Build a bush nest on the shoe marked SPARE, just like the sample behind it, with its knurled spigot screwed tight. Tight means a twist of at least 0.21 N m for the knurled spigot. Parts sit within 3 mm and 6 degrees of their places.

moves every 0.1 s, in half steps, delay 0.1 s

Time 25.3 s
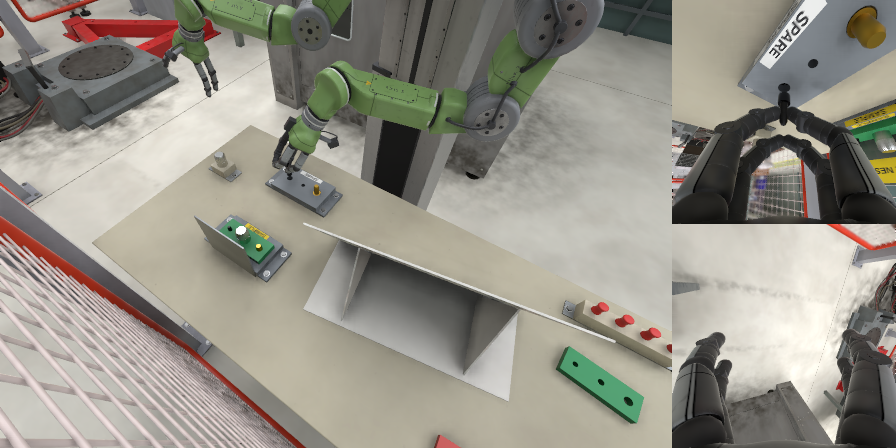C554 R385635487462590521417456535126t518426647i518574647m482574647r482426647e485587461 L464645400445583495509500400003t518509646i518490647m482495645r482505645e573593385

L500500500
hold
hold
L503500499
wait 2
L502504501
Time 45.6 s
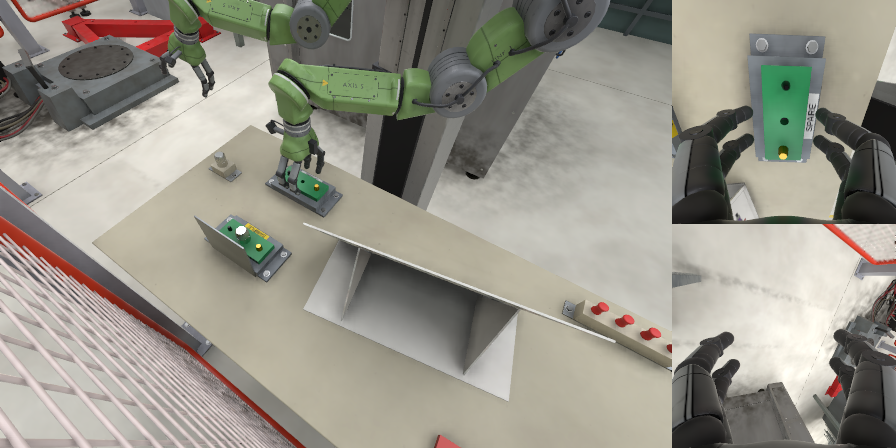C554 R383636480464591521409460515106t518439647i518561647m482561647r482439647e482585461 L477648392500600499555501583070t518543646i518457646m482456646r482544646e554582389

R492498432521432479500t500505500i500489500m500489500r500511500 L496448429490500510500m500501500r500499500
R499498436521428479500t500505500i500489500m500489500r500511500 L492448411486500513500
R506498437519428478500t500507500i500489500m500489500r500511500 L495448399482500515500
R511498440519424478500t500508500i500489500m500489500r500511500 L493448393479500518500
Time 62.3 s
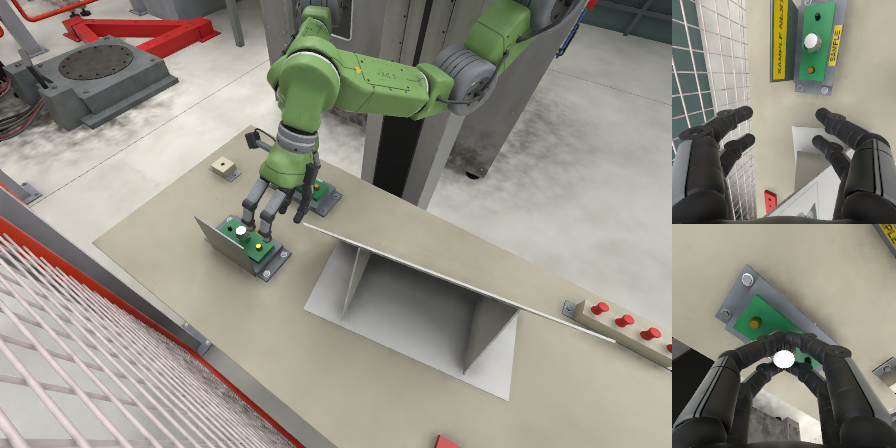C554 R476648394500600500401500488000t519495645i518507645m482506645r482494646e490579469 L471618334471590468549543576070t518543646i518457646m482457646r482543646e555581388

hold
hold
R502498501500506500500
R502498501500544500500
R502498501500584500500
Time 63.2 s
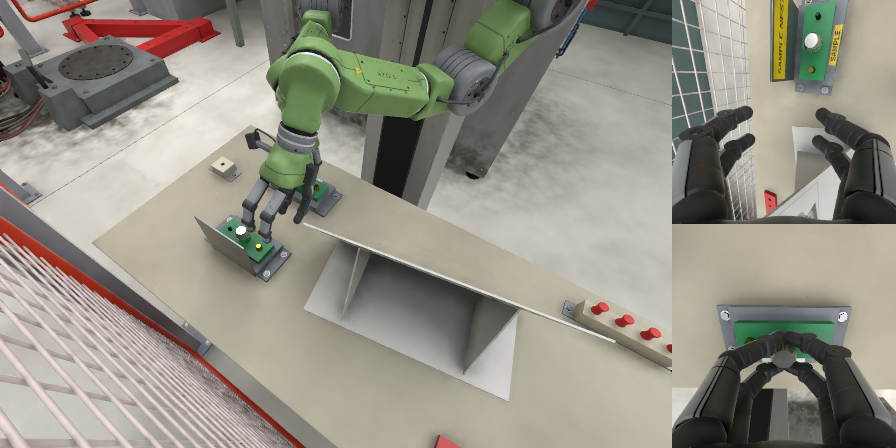C554 R476648394500600500435500576000t519495645i518507645m482506645r482494646e490582470 L471618334471590468549543576070t518543646i518457646m482457646r482543646e555581388

R500498500500610500500
R500498500500610500500
R500498500500608500500
R500498500502608501500
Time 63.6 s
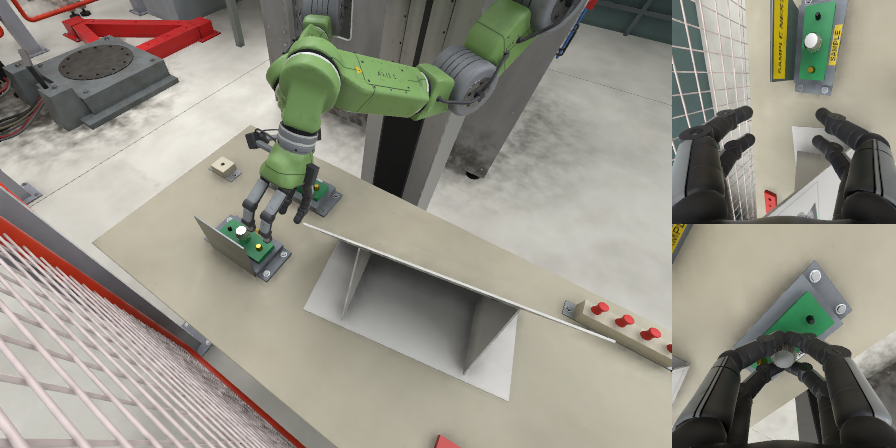C554 R477648394500600500498500600000t519495645i518507645m482506645r482494646e490585470 L471618334471590468549543576070t518543646i518457646m482457646r482543646e555581388

R500498500502610501500
R500498500500610500500
R500498500500610500500
R502498501500610500500e500506500
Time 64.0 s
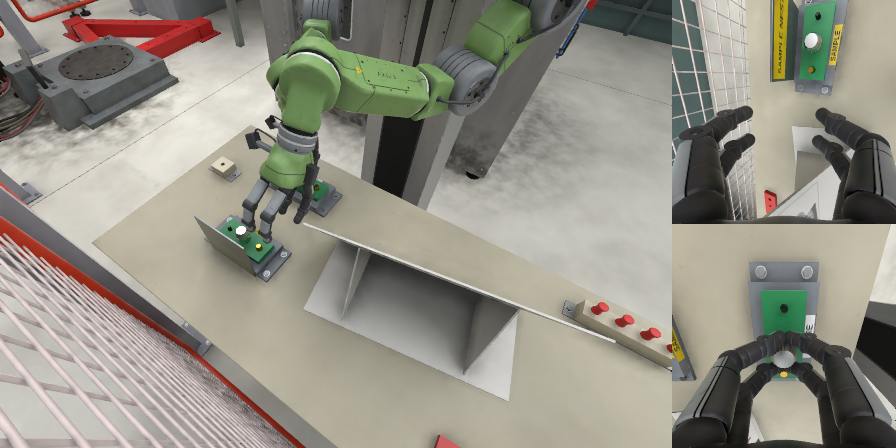C554 R477648394500600500570500572000t519495645i518507645m482506645r482494646e490588470 L471618334471590468549543576070t518543646i518457646m482457646r482543646e555581388

R502498501500610500500
R502498501500610500500
R500498500500608500500
R502498501500610500500
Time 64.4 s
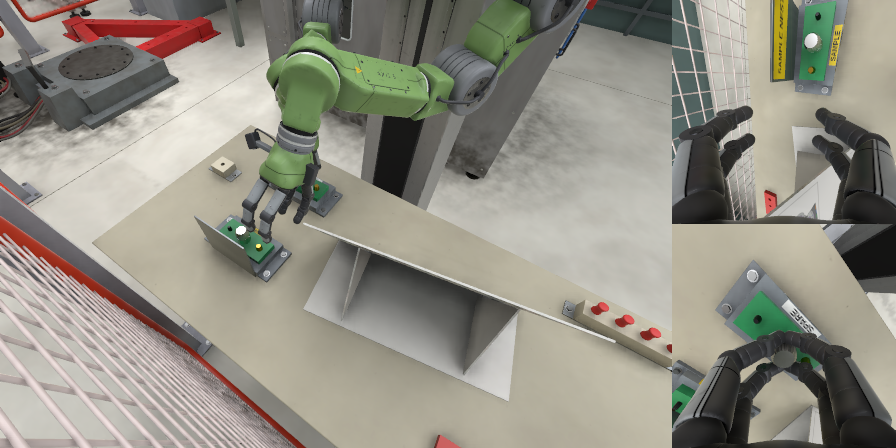C554 R476648394500600500600500502000t519495645i518507645m482506645r482494646e490590470 L471618334471590468549543576070t518543646i518457646m482457646r482543646e555581388

R502498501500610500500
R501498503500610500500
R501498503500610500500
R502498501500610500500
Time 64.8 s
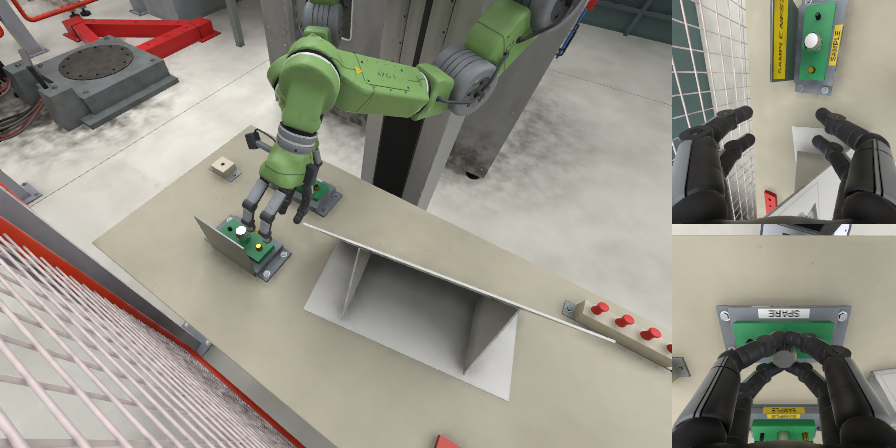C554 R476648394500600500572500430000t519495645i518507645m482506645r482494646e490592470 L471618334471590468549543576070t518543646i518457646m482457646r482543646e555581388

R502498501500608500500
R502498501500608500500
R502498501500610500500
R502500501500610500500
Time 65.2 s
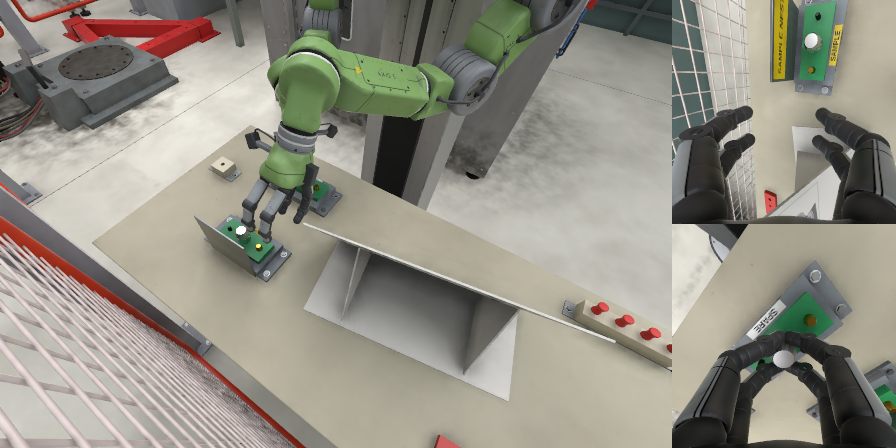C554 R476648394500600500501500400000t519495645i518507645m482506645r482494646e490594469 L471618334471590468549543576070t518543646i518457646m482457646r482543646e555581388

R502500501500610500500t499507496i500486493m500488493r500513493
R502500501500602500500t499496500i500500499m500501499r500499499
R502500501500566500500t499488501i500510501m500511501r500489501
R502500501500526500500t499488501i500512501m500512501r500488501
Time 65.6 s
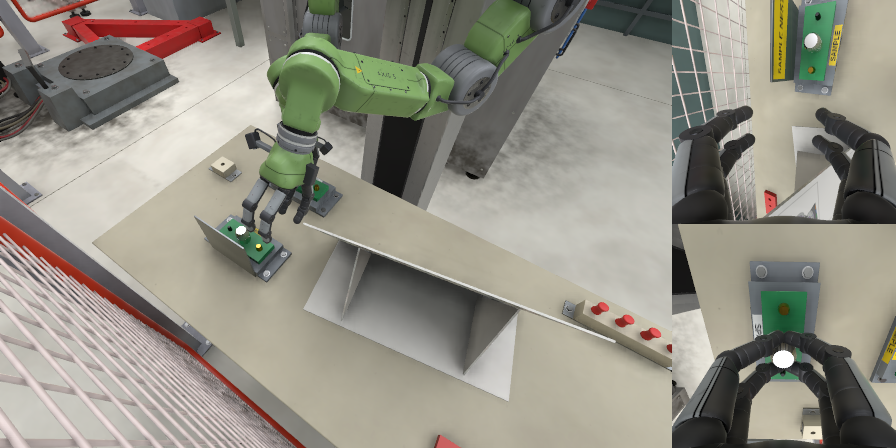C554 R476648394500600500439500421001t519491645i518508645m482508645r482492645e490596469 L471618334471590468549543576070t518543646i518457646m482457646r482543646e555581388

Rt499489502i500512502m500513502r500487502
Rt500496501i500506501m500506501
Rt500499500i500501500m500501500r500498500
Rt500501500i500499500m500499500r500501500
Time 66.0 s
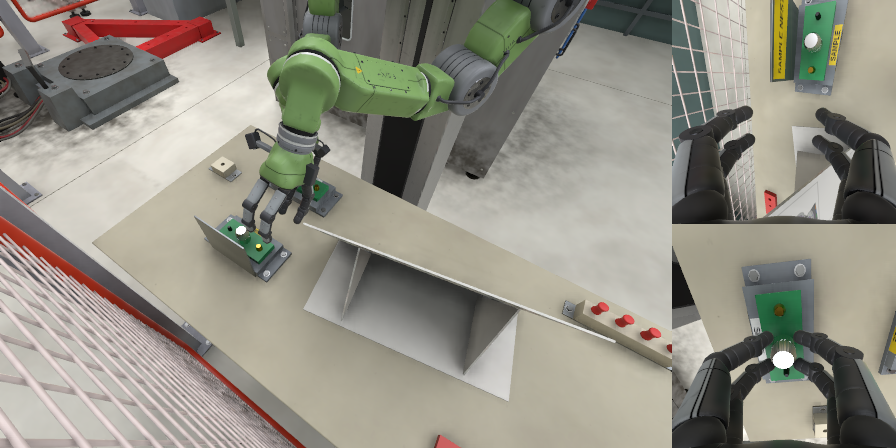C554 R476648394500600500438500422020t518482647i518518647m482518646r482481647e490596469 L471618334471590468549543576070t518543646i518457646m482457646r482543646e555581388

R501500503
R500500504t500501500
Rr500501500
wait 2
R500498500500454500500
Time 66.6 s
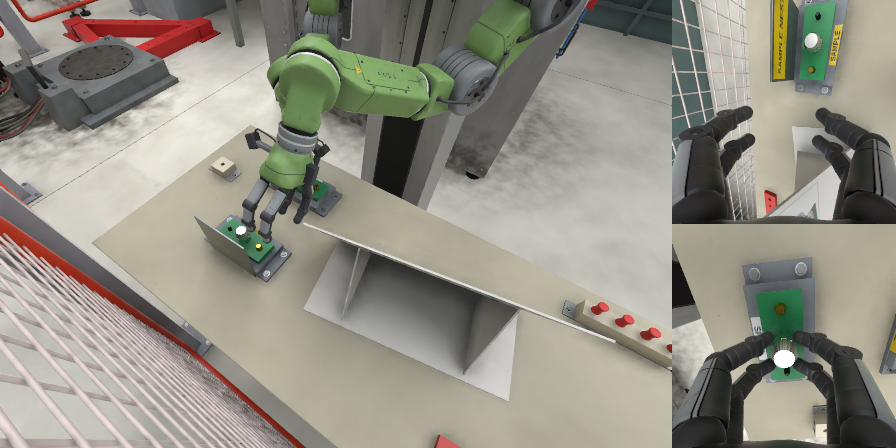C554 R476648394500600500438500422019t518482647i518518647m482518646r482482647e490596469 L471618334471590468549543576070t518543646i518457646m482457646r482543646e555581388

R500498500500408500500
R502500501500386500500
R502500501500386500500
R502500501500386500500
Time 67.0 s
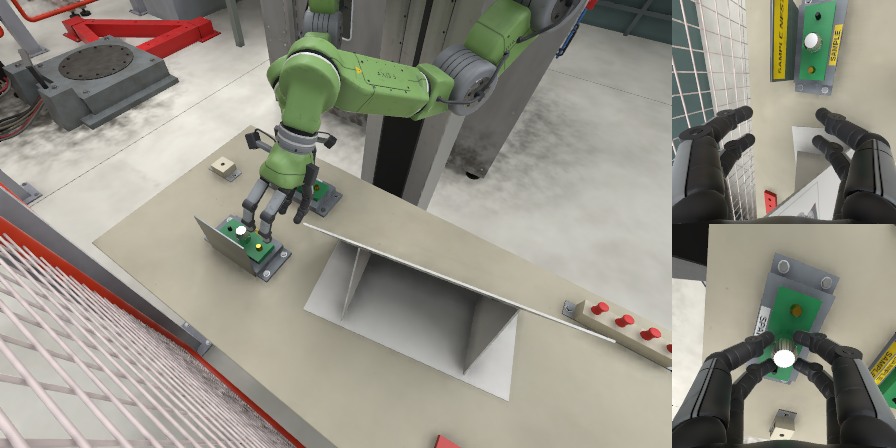C554 R476648394500600500495500400019t518482647i518518647m482518646r482482647e490595469 L471618334471590468549543576070t518543646i518457646m482457646r482543646e555581388

R501500503500386500500
R502498501500384500500
R502498501500384500500
R500498500498386499500
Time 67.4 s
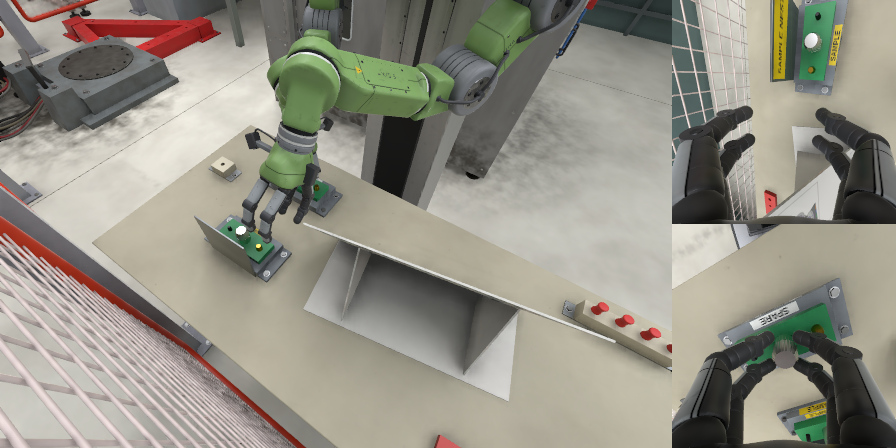C554 R476648394500600500570500429019t518482647i518518647m482518646r482482647e490593469 L471618334471590468549543576070t518543646i518457646m482457646r482543646e555581388

R499500502500386500500
R502500501500384500500
R502500501500384500500
R502498501500384500500
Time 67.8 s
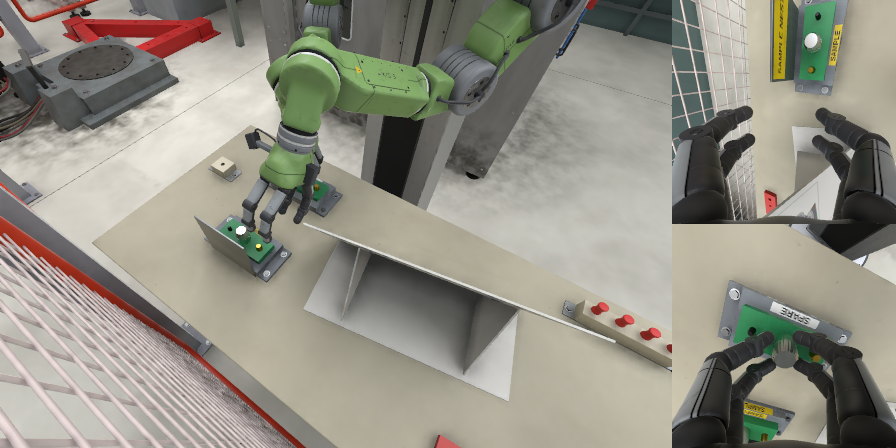C554 R476648394500600500600500503019t518482647i518518647m482518646r482482647e490591470 L471618334471590468549543576070t518543646i518457646m482457646r482543646e555581388

R502498501500386500500
R501500503500386500500
R499500502498386499500
R500500500498384499500
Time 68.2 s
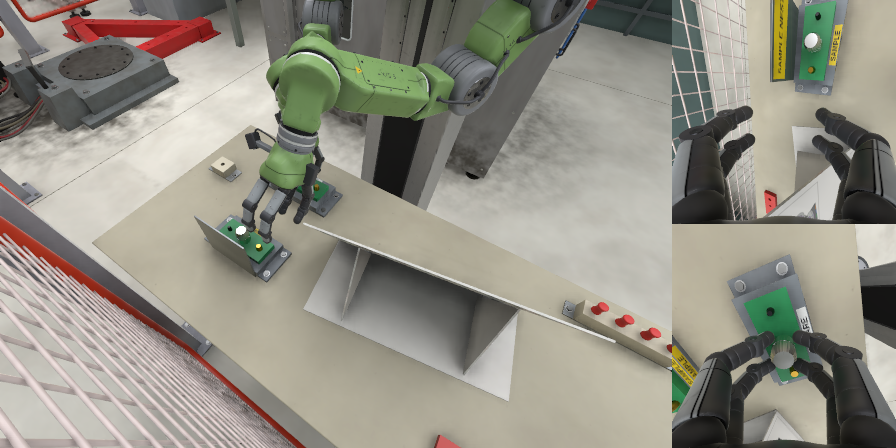C554 R476648394500600500566500575019t518482647i518518647m482518646r482482647e490589470 L471618334471590468549543576070t518543646i518457646m482457646r482543646e555581388

R502498501499384502500
R502498501499384502500
R501500503500386500500
R502500501500386500500
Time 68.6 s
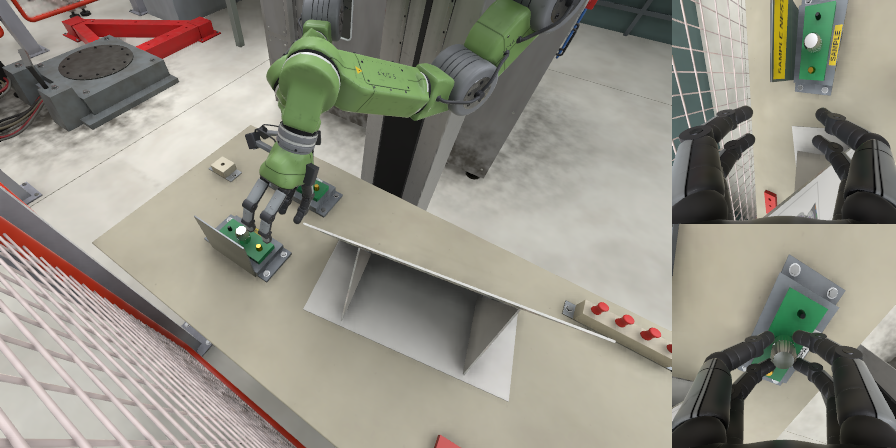C554 R476648394500600500479500598019t518482647i518518647m482518646r482482647e490587470 L471618334471590468549543576070t518543646i518457646m482457646r482543646e555581388

R502498501500386500500
R502498501500384500500
R499500502498384499500
R499500502498384499500
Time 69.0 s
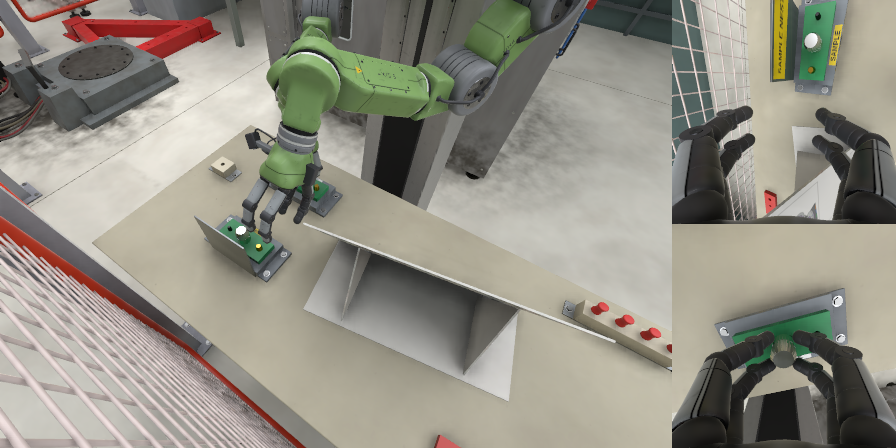C554 R476648394500600501419500559019t518482647i518518647m482518646r482482647e490584470 L471618334471590468549543576070t518543646i518457646m482457646r482543646e555581388

R502498501500386500500t500503500i500497500m500498500r500503500
R502500501500386500500t500505500i500495500m500496500r500505500
R502500501500392500500t500505500i500495500m500496500r500505500
R502498501500432500500t500505500i500495500m500496500r500505500
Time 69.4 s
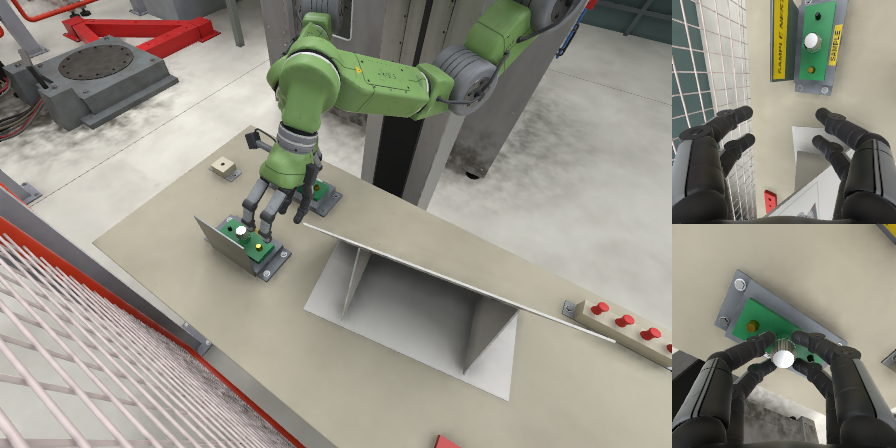C554 R476648394500600500402500481012t518486647i518515647m482516646r482486647e490582469 L471618334471590468549543576070t518543646i518457646m482457646r482543646e555581388

R502498501500474500500t500505500i500495500m500496500r500505500
Rt500506500i500495500m500496500r500505500
R499500502t500500499i500499500m500495501r500506500
R499500502500508500500t500499499m500495500r500503499
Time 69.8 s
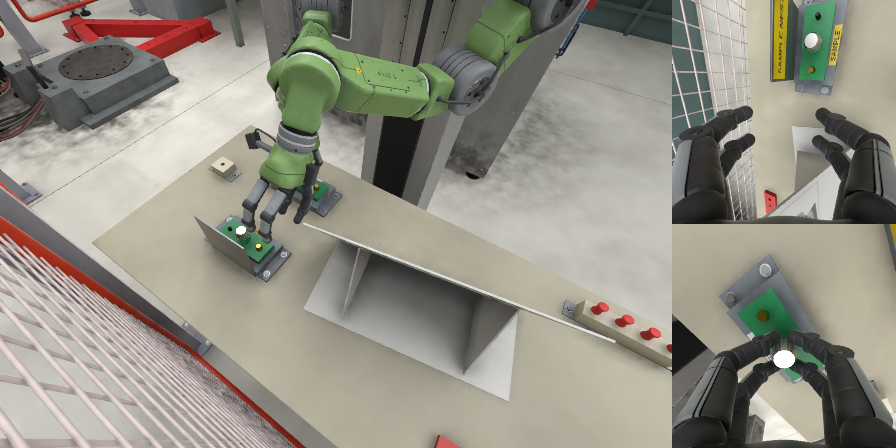C554 R476648394500600500408500461004t518490648i518511647m482511647r482490647e490581469 L471618334471590468549543576070t518543646i518457646m482457646r482543646e555581388

R499500502500546500500m500494500r500500499
R500500500500588500500t500506498i500491497m500493497r500509497
R500500500499610502500t500518492i500477488m500478488r500524488
R502500501500616500500t500526485i500465477m500466476r500536476
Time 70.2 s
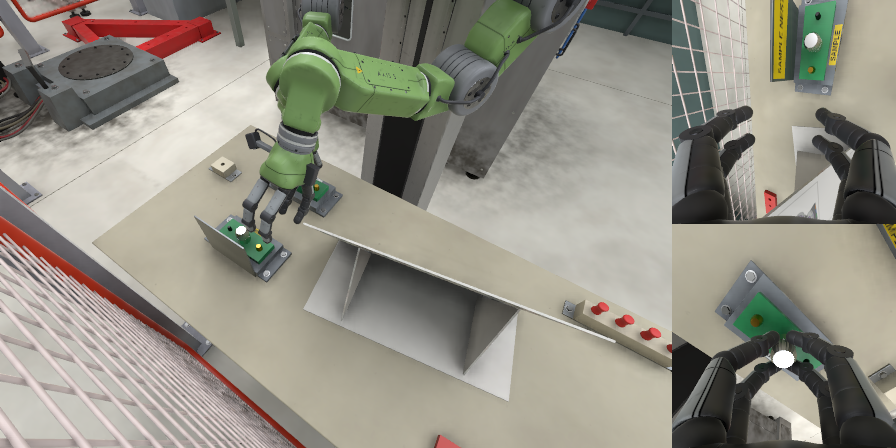C554 R476648394500600500401500512000t519492646i518507646m482506646r482494646e490583470 L471618334471590468549543576070t518543646i518457646m482457646r482543646e555581388

R502498501500616500500t499527484i500464474m500464473r500538472
R502498501500616500500t499524485
R502498501499616502500t499522486
R500498500499616502500
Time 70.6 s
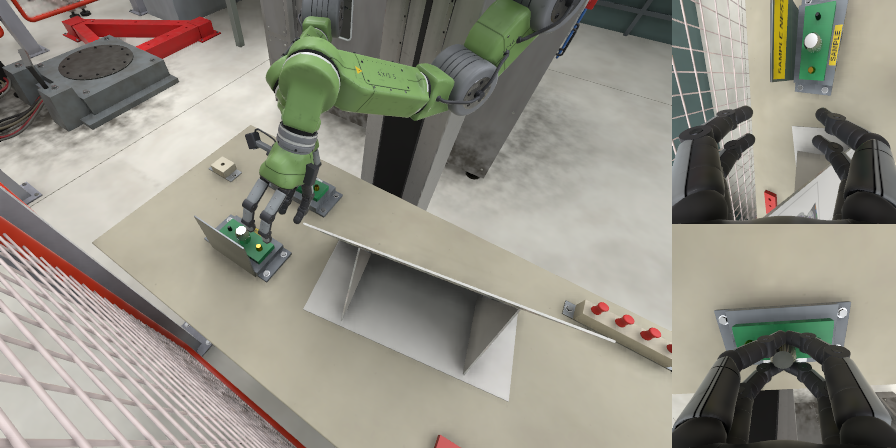C554 R476648394501600500434500575000t519497644i518506645m482505645r482494646e490586470 L471618334471590468549543576070t518543646i518457646m482457646r482543646e555581388

R500498500500616500500
R500498500500616500500
R500498500500616500500
R500498500502616501500
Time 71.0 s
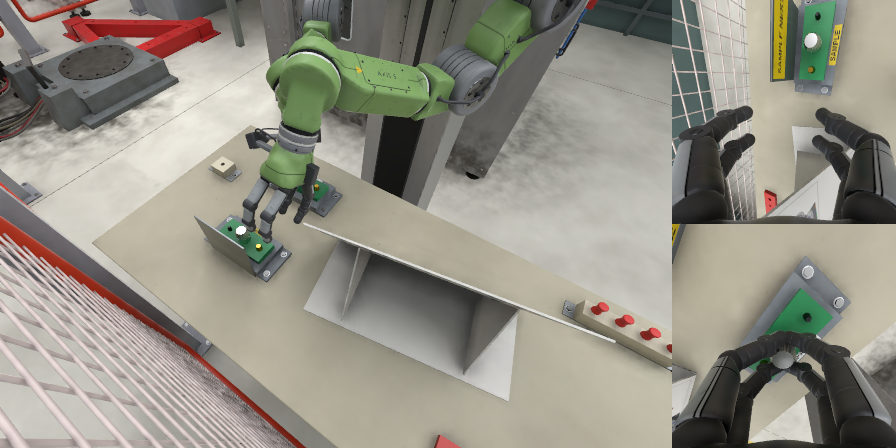C554 R477648394501600500511500599000t520497644i518506645m482505645r482494646e490589470 L471618334471590468549543576070t518543646i518457646m482457646r482543646e555581388

R499498502502614501500
R499498502501614503500
R499498502499616502500
R499498502500616500500
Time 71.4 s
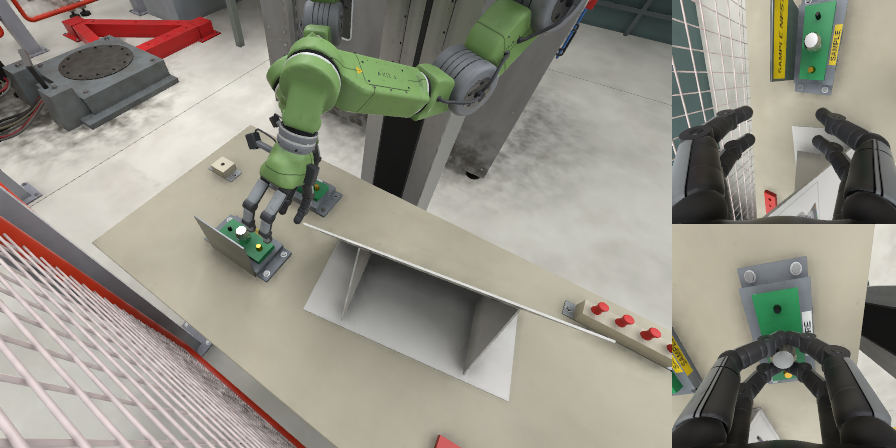C554 R477648394500600500581500559000t520497644i518506645m482505645r482494646e490592470 L471618334471590468549543576070t518543646i518457646m482457646r482543646e555581388

R497498501500616500500
R499498502502616501500
R498498503502616501500m500465475
R498498503500616500500
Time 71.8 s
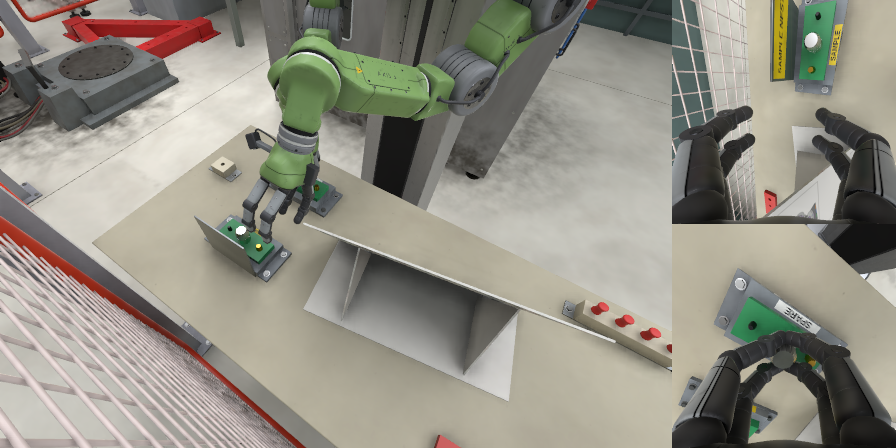C554 R477648394500600500595500470000t520497644i518507646m482505645r482495646e490594469 L471618334471590468549543576070t518543646i518457646m482457646r482543646e555581388

R498498503500616500500
R498498503500616500500
R498498503500616500500
R498498503500616500500
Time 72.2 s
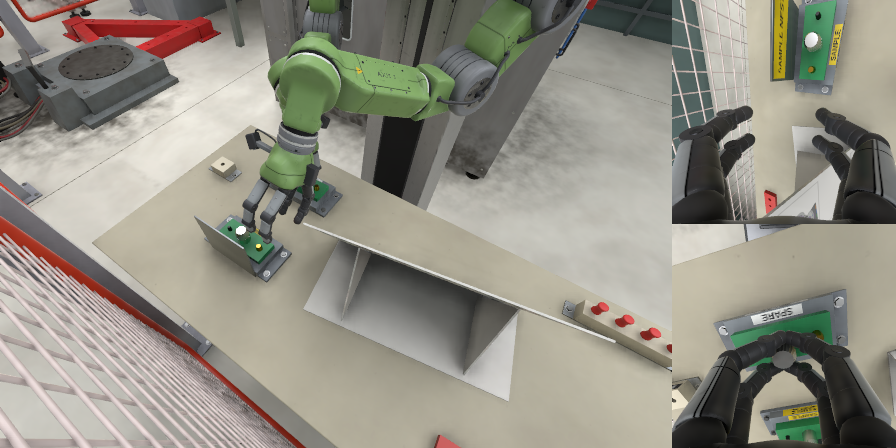C554 R476648394500600500551500414000t520497644i518507646m482505645r482495646e490596469 L471618334471590468549543576070t518543646i518457646m482457646r482543646e555581388

R500498504501616498500
R500498504501616498500r500537473
R500498504500616500500t499513492i500473483m500475484r500528482
R501498503500608500500t499498499i500494495m500495496r500506495
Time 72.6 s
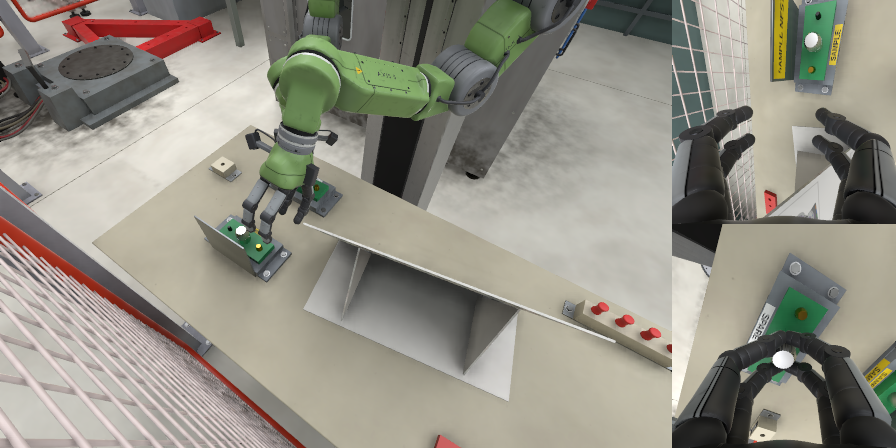C554 R476648394500600500461500408000t520497644i518506646m482505645r482494646e490598469 L471618334471590468549543576070t518543646i518457646m482457646r482543646e555581388

R501498503500570500500t499487502i500509500m500511501r500490500
Rt499487503i500511502m500512502r500488501
R501498503t499489503i500512502m500512502r500488502
R501500503500500500500t499494501r500492501
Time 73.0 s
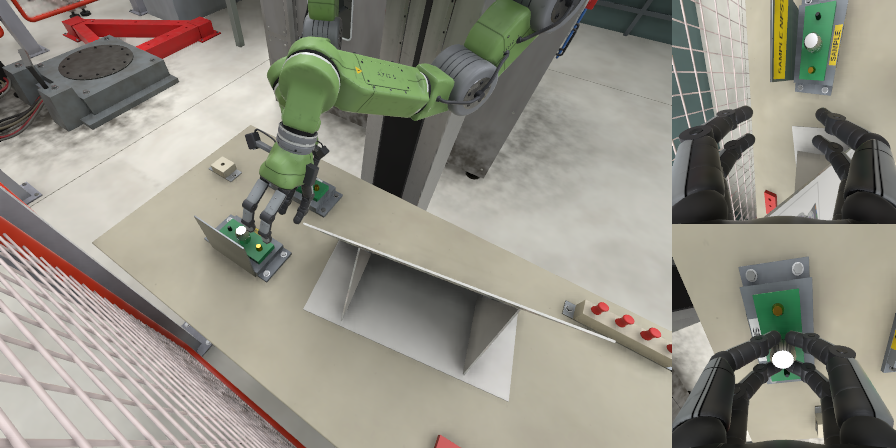C554 R476648394500600500435500424013t519485646i518514646m482514646r482486646e490598469 L471618334471590468549543576070t518543646i518457646m482457646r482543646e555581388

Rt500498500i500502500m500503500r500497500
R502500501500492500500r500500499
R502500501500454500500t500501500r500501500
R502498501500412500500e501488503 Le500502500
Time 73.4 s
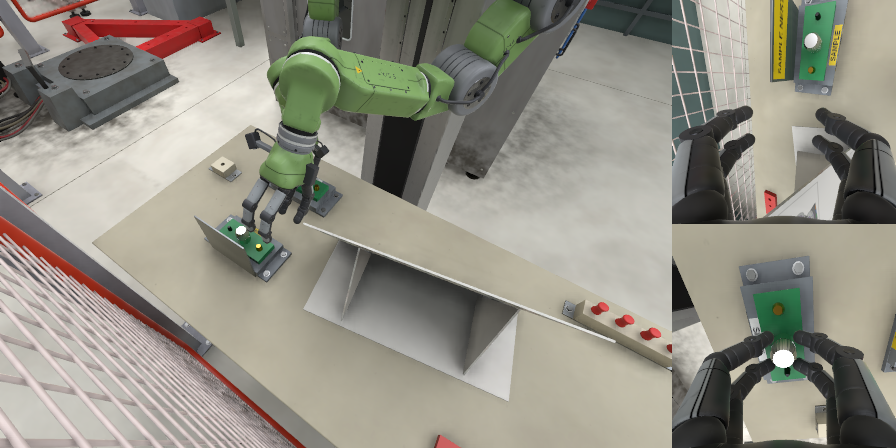C554 R476648394500600500439500421020t519482647i518518646m482518646r482482646e490598469 L471618334471590468549543576070t518543646i518457646m482457646r482543646e555581388

R501498503500390500500m500499500
R501498503500386500500
R501502503500384500500
R502500501500384500500
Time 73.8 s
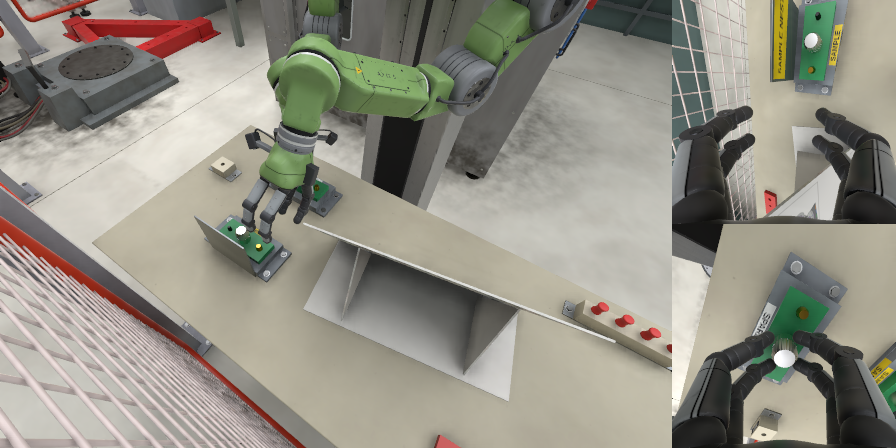C554 R476648394500600500512500401019t518482646i518518646m482517646r482482647e490596469 L471618334471590468549543576070t518543646i518457646m482457646r482543646e555581388

R502500501500386500500
R502498501500386500500
R500498500500384500500
R500498500500386500500
